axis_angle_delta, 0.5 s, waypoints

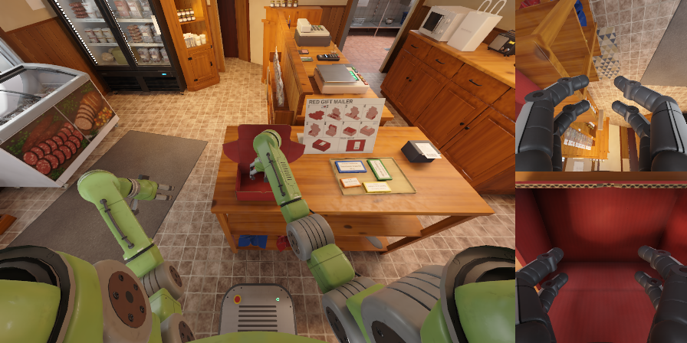R 592 -33 964, 23 -1 -97, -1 100 -1, 92, tips 19 -54 147, 18 54 147, -18 53 147, -18 -54 146. L 476 380 1000, 47 -15 -87, 23 97 -5, 30, tips 18 23 147, 18 -23 147, -18 -23 147, -18 23 147. Base. Head 0 52. Camera 106 1 1599, 62 0 -78, 0 -100 0

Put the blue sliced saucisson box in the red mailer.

right position: -2.6 -16.9 3.3; rotation: -0.21 0.05 0.98 29.7; gripper: 9.2; thumb: 0.0 0.0 0.0; index: 0.0 0.0 0.0; middle: 0.0 0.0 0.0; ring: 0.0 0.0 0.0
left position: 0.2 0.0 -0.1; rotation: 0.13 0.99 0.08 0.1; gripper: 3.0; thumb: 0.0 0.0 0.0; index: 0.0 -0.1 0.0; middle: 0.0 0.0 0.0; ring: 0.0 0.1 0.0
base: 0.0 0.0 0.0
